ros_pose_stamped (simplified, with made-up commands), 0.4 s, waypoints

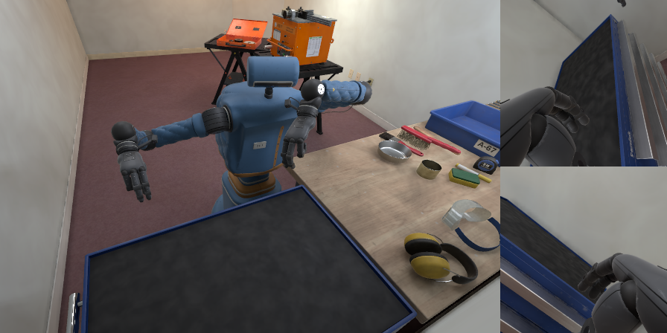R 433 -588 157, 50 0 -87, 87 0 50, 60, tips 16 8 124, 27 84 125, 6 85 125, -13 40 67. L 542 -121 231, 26 5 -97, -49 87 -9, 60, tips 17 -8 124, 27 -85 125, 6 -85 124, -13 -40 67. Camera 1043 -532 715, -69 34 -64, 42 91 3
right_pose: {position: {x: 0.4328, y: -0.5883, z: 0.1575}, orientation: {x: 0.683, y: 0.683, z: 0.183, w: 0.183}}
right_gripper: {position: 0.0601}
right_thumb: {thumb_x: 0.0165, thumb_y: 0.0081, thumb_z: 0.1240}
right_index: {index_x: 0.0270, index_y: 0.0845, index_z: 0.1250}
right_middle: {middle_x: 0.0056, middle_y: 0.0849, middle_z: 0.1248}
right_ring: {ring_x: -0.0131, ring_y: 0.0399, ring_z: 0.0666}
left_pose: {position: {x: 0.5421, y: -0.1212, z: 0.2314}, orientation: {x: -0.258, y: 0.957, z: -0.010, w: 0.132}}
left_gripper: {position: 0.0600}
left_thumb: {thumb_x: 0.0170, thumb_y: -0.0081, thumb_z: 0.1235}
left_index: {index_x: 0.0270, index_y: -0.0846, index_z: 0.1245}
left_middle: {middle_x: 0.0056, middle_y: -0.0847, middle_z: 0.1244}
left_ring: {ring_x: -0.0131, ring_y: -0.0401, ring_z: 0.0667}

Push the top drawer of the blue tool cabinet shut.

right_pose: {position: {x: 0.4332, y: -0.5883, z: 0.1644}, orientation: {x: 0.684, y: 0.683, z: 0.183, w: 0.183}}
right_gripper: {position: 0.0600}
right_thumb: {thumb_x: 0.0167, thumb_y: 0.0083, thumb_z: 0.1241}
right_index: {index_x: 0.0269, index_y: 0.0847, index_z: 0.1252}
right_middle: {middle_x: 0.0056, middle_y: 0.0849, middle_z: 0.1247}
right_ring: {ring_x: -0.0133, ring_y: 0.0399, ring_z: 0.0663}
left_pose: {position: {x: 0.5409, y: -0.1167, z: 0.2332}, orientation: {x: -0.258, y: 0.957, z: -0.008, w: 0.131}}
left_gripper: {position: 0.0598}
left_thumb: {thumb_x: 0.0172, thumb_y: -0.0087, thumb_z: 0.1236}
left_index: {index_x: 0.0271, index_y: -0.0841, index_z: 0.1245}
left_middle: {middle_x: 0.0056, middle_y: -0.0846, middle_z: 0.1244}
left_ring: {ring_x: -0.0133, ring_y: -0.0399, ring_z: 0.0665}
